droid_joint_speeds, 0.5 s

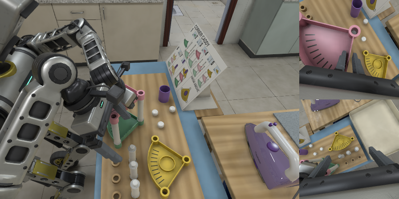R joints 115 55 -69 100 -93 110 52, 460 -287 335, 49 -8 -87, -16 -99 0, 110. L joints 116 -14 -99 60 -83 104 118, 473 -66 204, 29 34 -90, 76 -65 -1, 18. Torso joints 303. Camera 495 -547 726, 8 69 -72, 100 -7 4

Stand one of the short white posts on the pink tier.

[0.00, 0.08, -0.13, 0.12, 0.02, -0.14, 0.00, 0.01, 0.25, 0.15, -0.02, 0.13, 0.19, 0.00, -0.16, 0.83, 0.000]
